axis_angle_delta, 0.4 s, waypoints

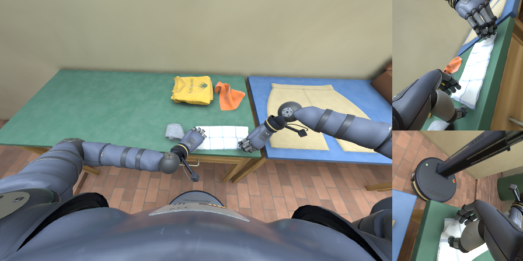R 413 -232 833, 36 21 -91, -84 49 -22, 39, tips 15 20 125, 21 75 126, 4 74 125, -12 75 122, -27 77 109. L 409 11 833, 50 -6 -87, -64 65 -41, 40, tips 15 -19 124, 21 -74 126, 4 -75 125, -13 -75 122, -28 -77 109. Base. Head 3 58. Camera 119 3 1396, 53 3 -85, 5 -100 0

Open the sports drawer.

right position: 0.1 2.2 -0.3; rotation: -0.34 0.94 -0.08 18.9; gripper: 3.9; thumb: 0.0 0.0 0.0; index: 0.0 0.0 0.0; middle: 0.0 0.0 0.0; ring: 0.0 0.0 0.0; little: 0.0 0.0 0.0
left position: -0.4 0.3 1.8; gripper: 4.1; thumb: 0.0 0.0 0.0; index: 0.0 0.0 0.0; middle: 0.0 0.0 0.0; ring: 0.0 0.0 0.0; little: 0.0 0.0 0.0
base: 0.0 0.0 0.0
head: -0.2 0.0
